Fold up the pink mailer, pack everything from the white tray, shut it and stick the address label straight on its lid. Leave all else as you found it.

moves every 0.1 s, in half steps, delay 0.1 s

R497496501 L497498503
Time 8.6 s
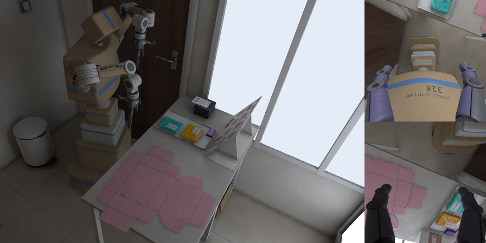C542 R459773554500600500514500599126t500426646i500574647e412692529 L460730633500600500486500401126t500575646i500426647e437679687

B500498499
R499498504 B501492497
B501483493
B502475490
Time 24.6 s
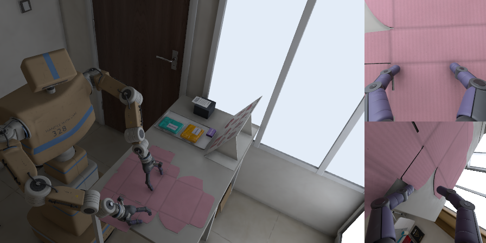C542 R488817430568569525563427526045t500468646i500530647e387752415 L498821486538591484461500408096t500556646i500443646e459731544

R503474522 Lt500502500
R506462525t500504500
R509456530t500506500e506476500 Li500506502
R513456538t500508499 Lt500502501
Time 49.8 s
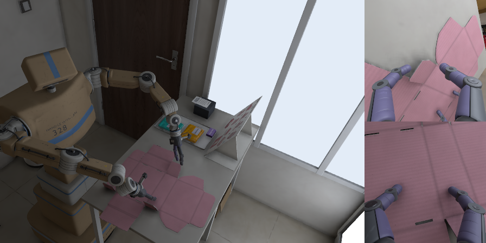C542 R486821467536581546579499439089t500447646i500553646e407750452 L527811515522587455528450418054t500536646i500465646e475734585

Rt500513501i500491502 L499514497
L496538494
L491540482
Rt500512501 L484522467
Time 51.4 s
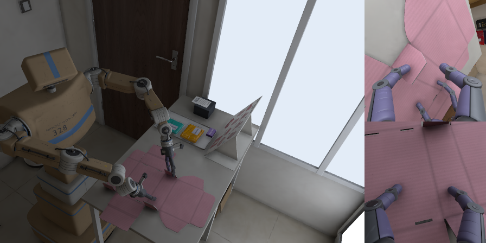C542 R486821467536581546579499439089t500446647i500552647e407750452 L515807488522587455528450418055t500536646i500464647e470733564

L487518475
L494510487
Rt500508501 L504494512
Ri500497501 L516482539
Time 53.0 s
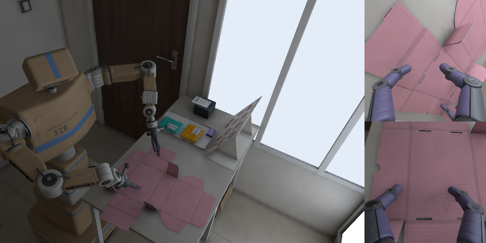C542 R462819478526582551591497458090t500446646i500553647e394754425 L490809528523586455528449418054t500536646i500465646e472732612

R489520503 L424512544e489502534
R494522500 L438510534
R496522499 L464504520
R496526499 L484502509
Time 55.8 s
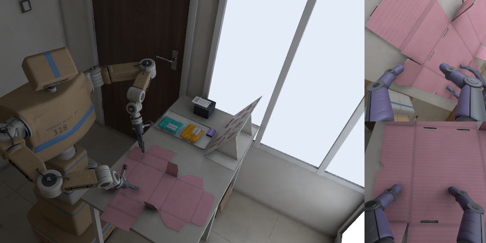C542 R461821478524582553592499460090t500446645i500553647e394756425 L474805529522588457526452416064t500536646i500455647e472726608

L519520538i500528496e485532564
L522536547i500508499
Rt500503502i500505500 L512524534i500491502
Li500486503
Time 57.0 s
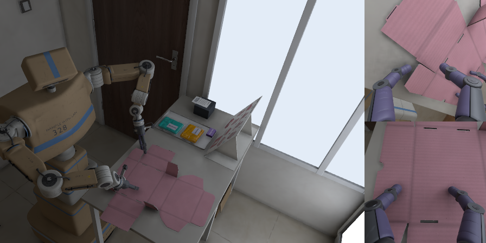C542 R461821478524582553592499460090t500446646i500553647e394755426 L476818535522587455529450418053t500536646i500466647e470737617

L491504484
Rt500503501 L489500482i500497501
L491500484i500496501
L495500490i500495501
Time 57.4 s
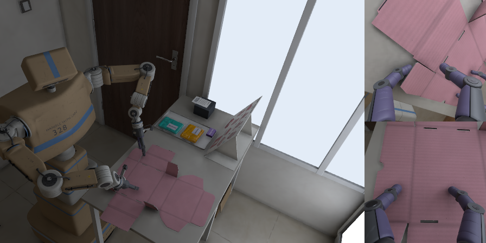C542 R461821478524582553592499460090t500446646i500553647e394755426 L474818532523587455529450418051t500536646i500468646e472737613

hold
Ri500506500 L498494499i500495501
L497486497i500494501
L496476494
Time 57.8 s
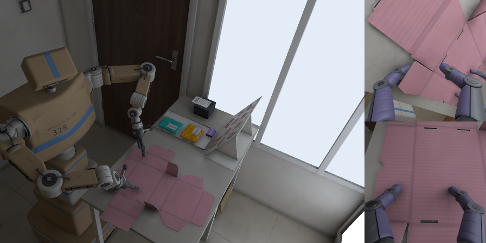C542 R461821478524582553592499460090t500446646i500553647e394755426 L474817531522587455529450418055t500536646i500464647e472736612

Ri500507500 L494468492i500499500
L494462487i500502500
L493460483i500503500
L489460477i500504499e504462470
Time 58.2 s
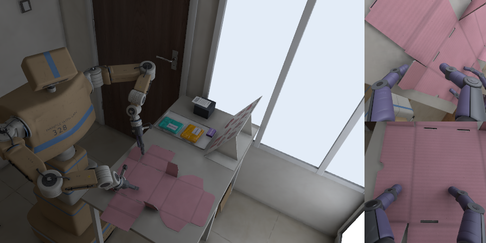C542 R461821478524582553592499460090t500446646i500553647e394755426 L473810529522586455529450418057t500536646i500462647e473732609

L491464478e504468470
L501478504i500504499e497484501
L514496534
L521518551500500500500
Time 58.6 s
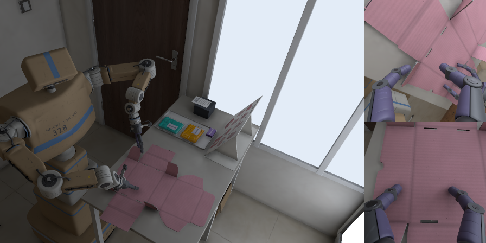C542 R461821478524581553592499460090t500446646i500553647e394755426 L473806529523587455529450418054t500536646i500465646e472728610

Ri500507499 L521532551
L513524532i500499500
hold
L499500502
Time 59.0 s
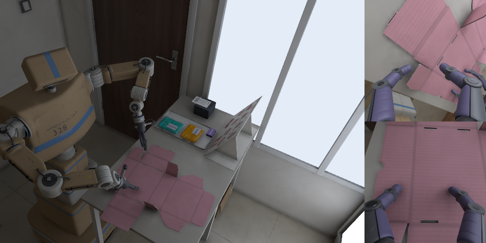C542 R461821478523582553592500460090t500446646i500553646e394755426 L476811537523587455529450418053t500536646i500466646e470733618

hold
Rt500501501i500509500 L498502499
L497524495
L493544489
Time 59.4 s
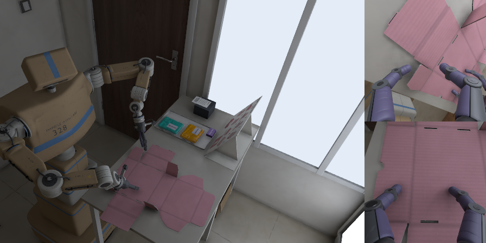C542 R461821478523582553592500460090t500446646i500553646e394755426 L476813536523587455529450418054t500536646i500465646e470734618

Rt500500501 L487534475
Ri500510499 L483510463
L483496463
Rt500499500i500511499 L484488467
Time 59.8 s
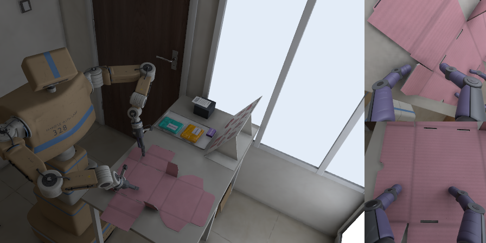C542 R461821478523581553592499460091t500446646i500554646e394755426 L473817530523587455529450418054t500536646i500465646e473737610

L489474477
L490460480e507468473
Rt500499501 L487456475i500500501e503460465
L484458465
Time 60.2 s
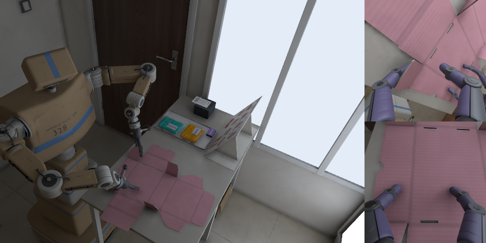C542 R461821478524582553592499460093t500446645i500555646e394755426 L471811525523586455529450418055t500536646i500464646e474731603

Rt500498501i500509500 L480466453
L475476447
Ri500506500 L475490447i500503500
L475502447
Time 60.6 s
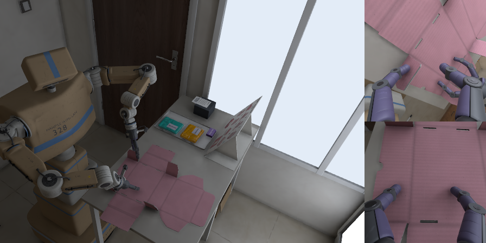C542 R461821478524581553592499460096t500445646i500557647e394755426 L466806514523587455529450418056t500536646i500463647e474726589

Rt500500501i500503500 L478514453i500504499
Rt500505501i500494501 L483518463
Rt500510501i500486501 L490514480i500503499
Rt500514501i500479501 L497504497
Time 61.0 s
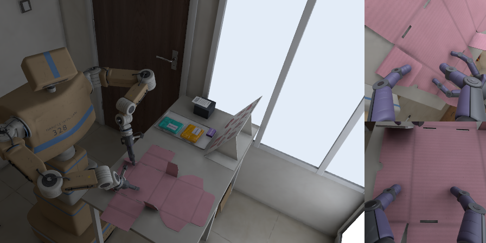C542 R461821478524581553592499460096t500445646i500557647e394755426 L463809506523587456529451418053t500536646i500466646e474728579

Ri500480501 L510488527
R494524504t500512501i500482501 L524476554e504482565
R494510504t500510501i500486501 L538476570
R499494502t500507501i500491501 L553482575i500499500
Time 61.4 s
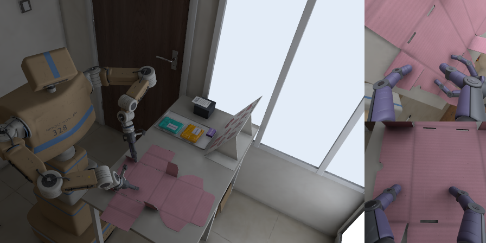C542 R461821478524582552592499460088t500447646i500552647e394755425 L468806515523587455529450418052t500536646i500467646e474726592

R519484494t500504500i500495500 L568490569i500498500
R537478485499500497500t500499500i500502500 L580498569500502500500
R546486477499498497500t500493499i500509499 L585510568500504500500
R546498475500498500500t500494500 L584516570500506500500
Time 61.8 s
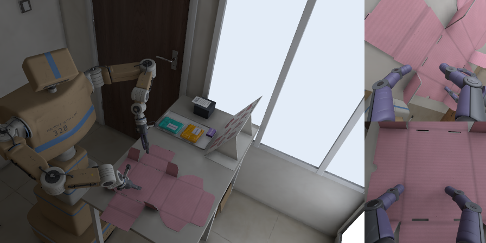C542 R468819475524582552592498460083t500449646i500548647e398751430 L485806530522587455528450418054t500536646i500465646e471730614

R534508482 L583518568501508498500e480514554
R516514491499500497500 L582520565501510498500
R501518496 L565514551
R494520498i500501500 L545510536500504500500
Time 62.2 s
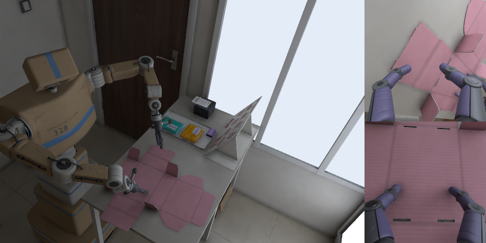C542 R473821473524582552592499461093t500444646i500554647e403749440 L502810543519586454523450417054t500536646i500465646e467733624

R494522498 L523504520
R494526498 L506500506
L500498500501500498500
hold
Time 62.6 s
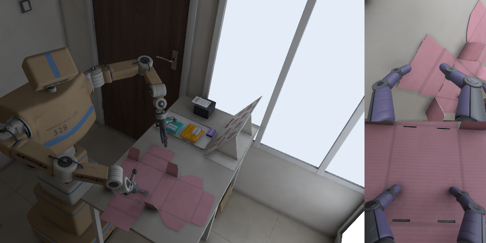C542 R473821473523581553592499461094t500444646i500555646e404749441 L505811546519586453522450416054t500536646i500465646e467733624

R496526499 L499498497
hold
Ri500501501
R494526500t500501501
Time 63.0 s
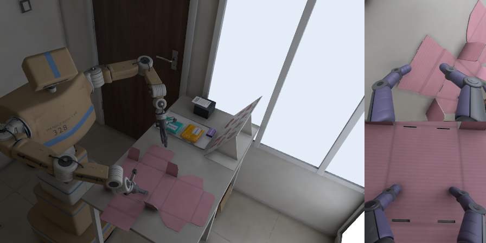C542 R473821473523581553592499461094t500444645i500554646e404749442 L505811546519586453522450416054t500536646i500465646e467733624

hold
L497496497
hold
Ri500502501
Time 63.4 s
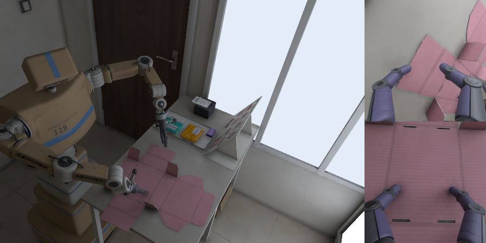C542 R473821473524581553592499461094t500444646i500554646e404749442 L505811546519586453522450416054t500536646i500465646e467733624

hold
Rt500502502
Ri500502501
L498508499
Ri500502501 L496526499
L494534498
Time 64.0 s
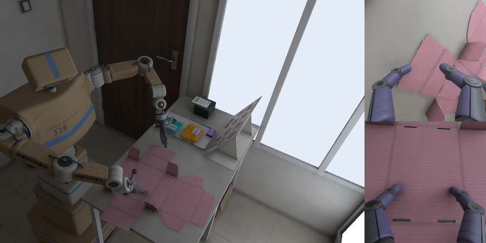C542 R473821473523581553592500461093t500445647i500555647e404749442 L504814545519587453522450416054t500536646i500465646e467735624

L495530496500498500500
L494520492
Ri500502500 L492508485
L489500482i500499501
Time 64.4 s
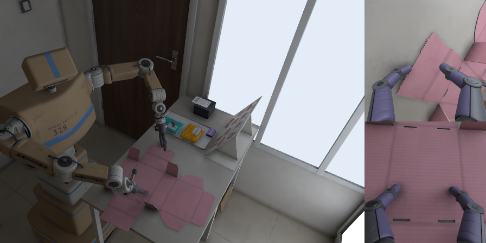C542 R473821473523581553592499461093t500445647i500555647e404749441 L504818544519587454523450416052t500536646i500467646e468737622

Rt500501500 L489500482
Ri500502500 L489500484i500499502
L488502485
L487500487
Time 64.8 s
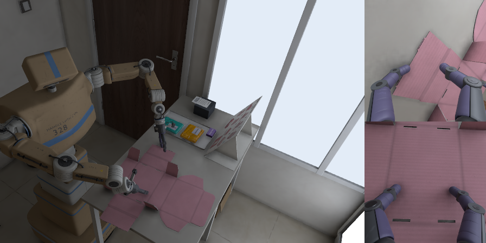C542 R473821473523581553592499461093t500444646i500554647e404749441 L504818543520587455522451416057t500536646i500462646e469736621

L489494488
Ri500503500 L489486488i500504501
L489476488
Rt500502501 L488464485i500509500
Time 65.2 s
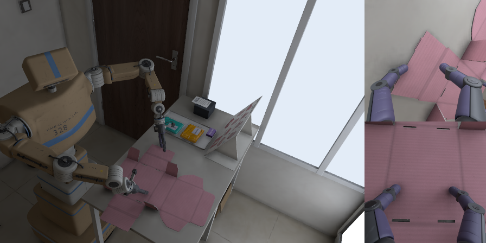C542 R473821473523581553592499461094t500444646i500554646e404749441 L503815542520587455522451416062t500536646i500457648e469735621

L487458483i500511499
Ri500504500 L483456475i500513499
Rt500502501 L481456468i500514499
L479462461i500515498
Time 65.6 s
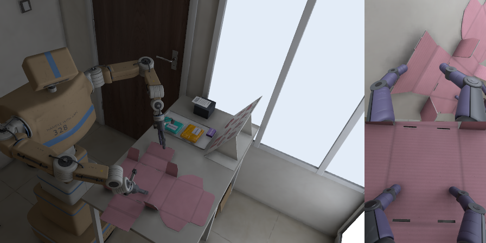C542 R473821473523581553592499461094t500444646i500555646e404749441 L502806539520587455522451416061t500536646i500458647e469731619

L477468454i500516498
L479486455i500515498e510488472
Rt500501502 L484514461i500513499
Ri500502501 L490530473i500507501
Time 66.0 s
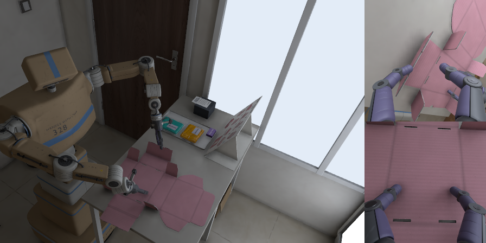C542 R473821473523581554592500462094t500445646i500556646e404749442 L498804531519587455522451416047t500536646i500472645e471729613

L492530485498500499500i500503501
L491512489499504497500i500500501
Rt500501501 L489488484501506496500i500498501
L485466474503508497500i500497501
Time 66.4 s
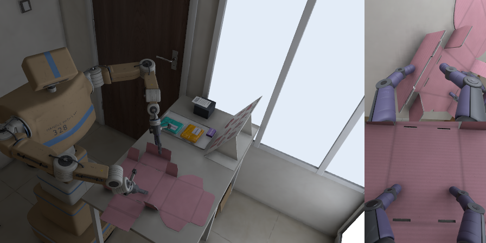C542 R473821473523581553592500462093t500445647i500555647e404749442 L497807528519587454520451415047t500536646i500472646e472730611

Rt500501500 L480452464506510496500i500496501
L473448453506512496500i500497500
Rt500501500i500503500 L470452446506514496500i500498500
L468460439508514496500i500499500
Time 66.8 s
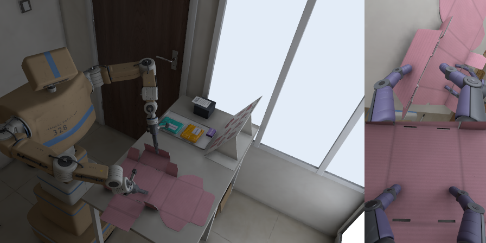C542 R473821473523581553592499461093t500444646i500554647e404749442 L492798520518588456511454412054t500536646i500465647e473724603

Rt500501501 L467466434508514494500
L464474431506516494500
L464484431506516494500i500501499
Ri500504500 L466494432506512496500e491484421
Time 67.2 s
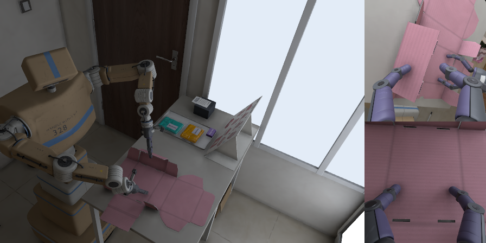C542 R473821473523581553592499461093t500444646i500554647e404749442 L486793506517590459499459409054t500536646i500465647e473719587

L467504430503506497500e489494425
L470514433e488504429
L472524440
Ri500504499 L470508458502506501500
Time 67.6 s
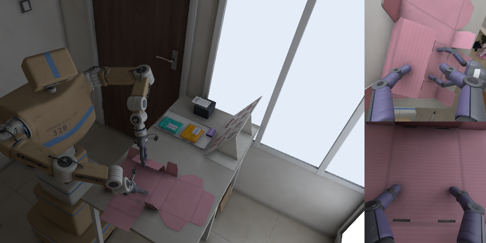C542 R473821473523581553592499461093t500444646i500555647e404749442 L479796492517590460496461408054t500536646i500465646e470719571

Rt500502501 L462470487507516504500
L454448518513524506500i500500501
Ri500504500 L446456543516526509500
Rt500501501 L442474561516528509500
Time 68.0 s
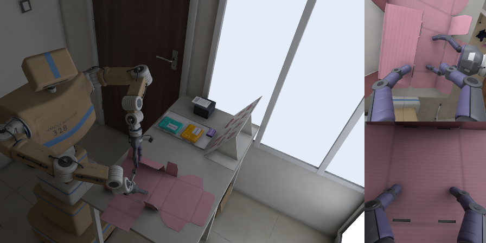C542 R473821473522581554592500462094t500445646i500556646e404749442 L470789494508594466484467407054t500536646i500465647e468713570

L440490571518530510500
L443500576518528510500
Rt500500501i500502501 L451508576516526509500
L472516577512520508500
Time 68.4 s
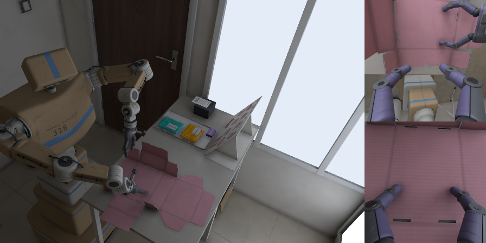C542 R473821473523581554592500462094t500445646i500556646e404749442 L458789509496597476467476409054t500536646i500465647e469711578

L495526578508514507500
Rt500500501 L516536579507508504500
L529542577
Rt500500501 L527540559
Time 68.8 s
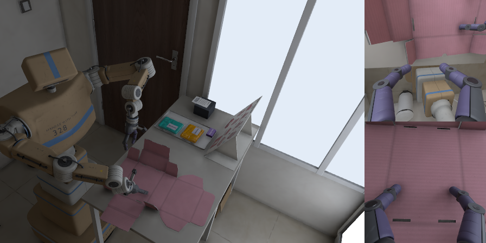C542 R473821473523581554592499461094t500445646i500555647e404749442 L460796526492598481461479410054t500536646i500465647e472715591

L515534530e505520523
L504524508e503508503
hold
Ri500503500
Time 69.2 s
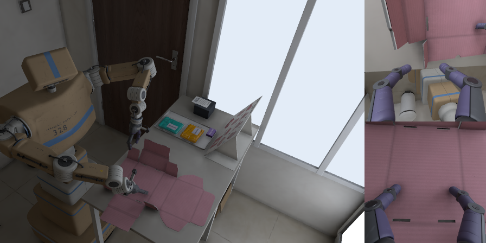C542 R473821473523581553592499461094t500444646i500555647e404749442 L462801530492598481461479410054t500536646i500465647e473718594

hold
hold
L495504496t500495500i500505500
L494508494500498500500
L494510494t500495500i500506500
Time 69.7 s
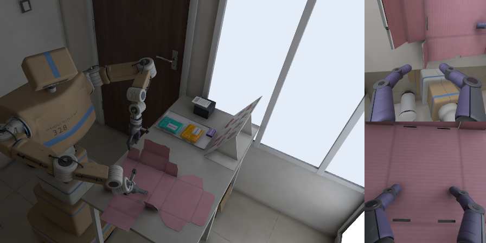C542 R473821473523581553592499461094t500445646i500555647e404749442 L462802529492598481462479410048t500532646i500468647e473719593

L495512496t500495500i500506500
L497512497t500495500i500506500
L499510497t500495500i500506500
L499510497t500495500i500506500
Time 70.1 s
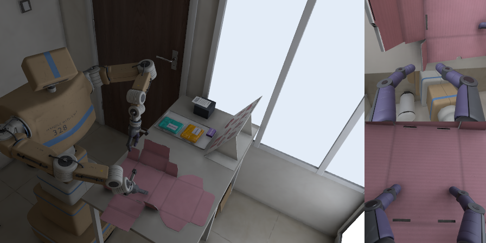C542 R473821473523581553592499461094t500445646i500555647e404749442 L461805528492598481462479410036t500527646i500474647e473720592

L497512497t500495500i500506500
L497512497t500495500i500506500
L497510497t500495500i500506499
Rt500501500 L497510497t500495500i500506499
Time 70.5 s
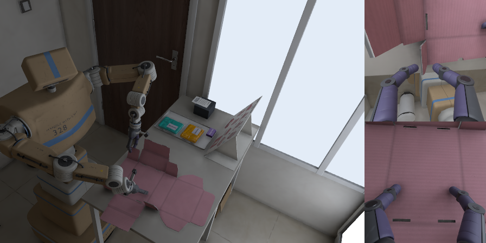C542 R473821473523581553592499461094t500445646i500555647e404749442 L461808528492598481462479410023t500521646i500481647e474722591

Rt500501500 L497510497t500495500i500506500
Rt500500501 L497512497t500495500i500505500
Rt500500501i500503500 L499510497t500495500i500505500
L498506499t500495500i500505500
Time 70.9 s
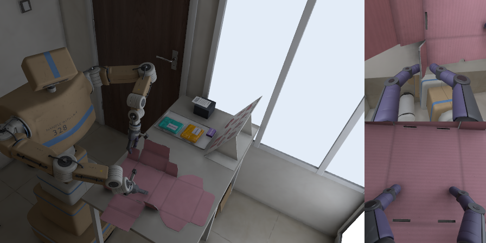C542 R473821473523581553592499461094t500444646i500555647e404749442 L461811527492598481462479410011t500515646i500487647e474724590

Lt500495500i500505500
Lt500495500i500505500
Lt500495500i500505500
Lt500495500i500505500
